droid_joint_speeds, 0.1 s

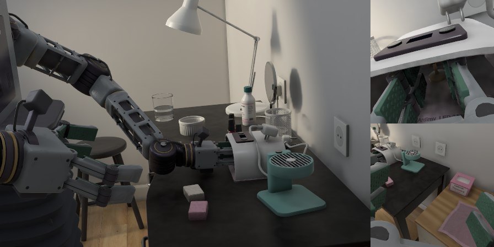R joints -22 20 65 133 -78 88 -28, 359 -462 294, 77 55 -32, 49 -84 -24, 112. L joints 51 46 -93 99 -40 -66 -64, 674 211 46, 99 8 -8, 8 -100 1, 31. Torso joints 305. Camera 412 -1178 547, 7 96 -28, 99 -9 -7

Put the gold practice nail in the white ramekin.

[0.00, 0.00, 0.00, 0.00, 0.00, 0.00, 0.00, 0.00, 0.03, -0.06, 0.04, -0.17, -0.03, 0.13, 0.08, 0.75, 0.000]
